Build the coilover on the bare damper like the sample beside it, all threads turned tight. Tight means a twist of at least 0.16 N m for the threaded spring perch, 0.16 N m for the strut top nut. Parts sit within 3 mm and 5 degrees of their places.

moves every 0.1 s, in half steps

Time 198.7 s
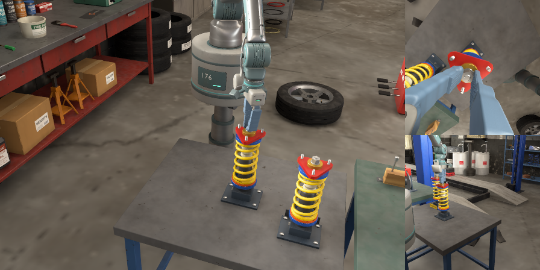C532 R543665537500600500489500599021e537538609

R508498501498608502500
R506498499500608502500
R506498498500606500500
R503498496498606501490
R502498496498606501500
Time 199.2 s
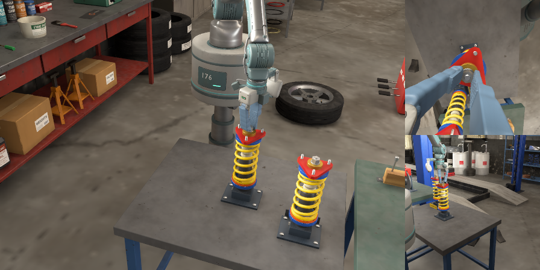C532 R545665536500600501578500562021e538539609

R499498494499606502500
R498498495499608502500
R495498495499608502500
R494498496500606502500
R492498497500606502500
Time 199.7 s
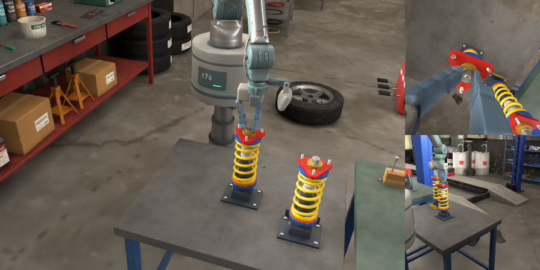C532 R545665534501600500594499467020e538541608

R490498497501608502500
R488498500501608502500
R487498501501606501500
R488498503503606502500
R488498503503606503500
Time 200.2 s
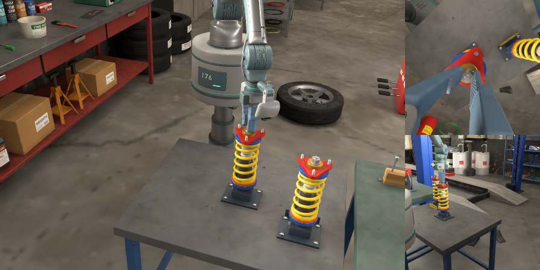C532 R544665532501600500522499402020e537541607

R488498508502606502500
R488498508502606502500
R490498510502606502500
R489498511503606501500
R492498513503604501500
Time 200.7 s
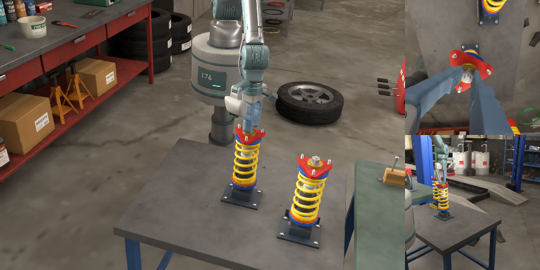C532 R541665532501600499429500429020e536541608

R494498511503584500500
R495498511503558499500
R498496508502530501500
R499496508502510501500
hold
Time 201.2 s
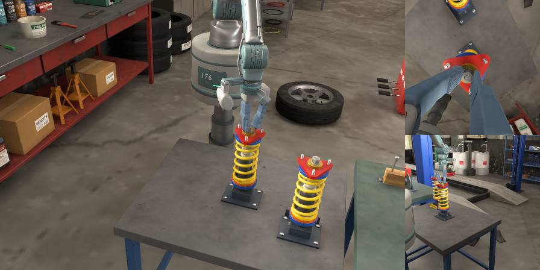C532 R540665533500600499405500470020e535540608

hold
R494496505503498499519
R491496503503496499500
R488496498502478501500
R492496493500454500500
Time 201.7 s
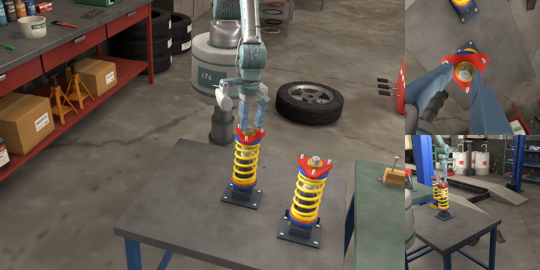C532 R539665533500600500409500459040e535540608

R502498490500426500500
R509498491500404500500
R513496492500396500500
R514496495500394497500
R513498499501394497500
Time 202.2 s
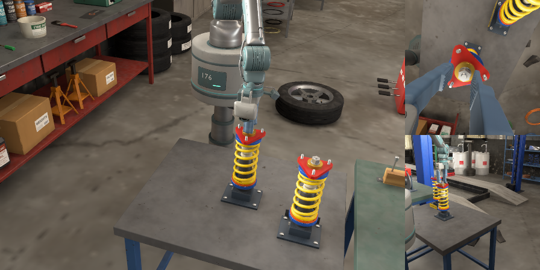C532 R542665530500600501477501403040e536543606

R513498502499394498500
R515496506498392500500
R515496509498392500500
R514496510501394498500
R511496513501394498500
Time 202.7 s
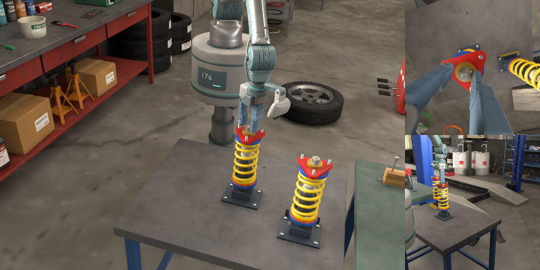C532 R546665531500600500570500429040e538542607

R509498515500394500500
R507498518500394500500
R503496519501394497500
R499496519499394498500
R496496520500394500500
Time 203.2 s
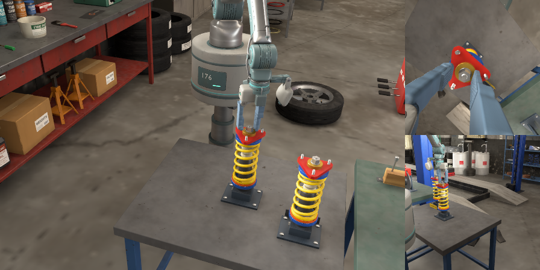C532 R547665535500600500598500522040e539540608

R494496519500392500500
R491496516500392500500
R488498514500394500500
R487498512501394499500
R484496509502394499500
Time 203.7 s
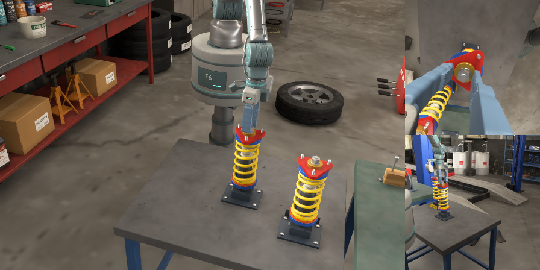C532 R544665539500600500533500594040e538537610

R483496506500394500500
R483498504500394500500
R484498501500394500500
R484498497500398500500
R488496498500416500500
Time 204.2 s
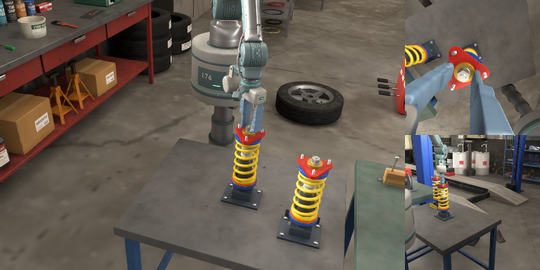C532 R540665538500600500441500581040e535537610

R492496497498440499500
R496496499498470499500
hold
R500498503
R500498503499500501500
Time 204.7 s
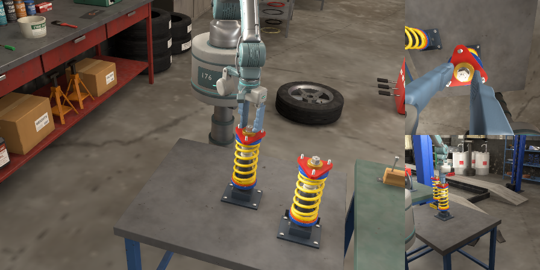C532 R539665537500600500426500567040e535538610

hold
R500496503500500500500
hold
hold
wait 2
R506496497500500500490
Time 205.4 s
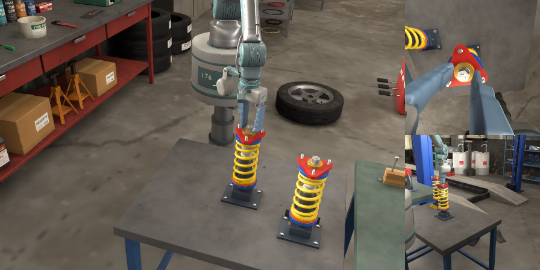C532 R539665537500600500426500567040e535538610

R510498493500500500460
R509500495
R503502500500504500500
R500502503500524500500
R501502504499548499500
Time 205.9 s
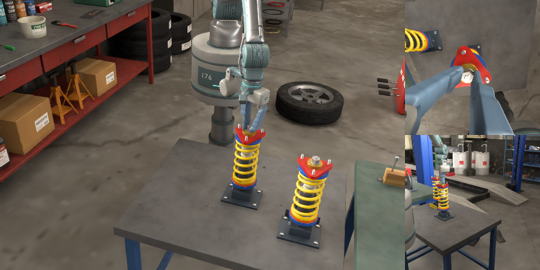C532 R541665536499600500431499572020e536539609

R503502506499578499500
R506502505500602500500
R507502504499612502500
R506502502498612501500
R506502500498612500500
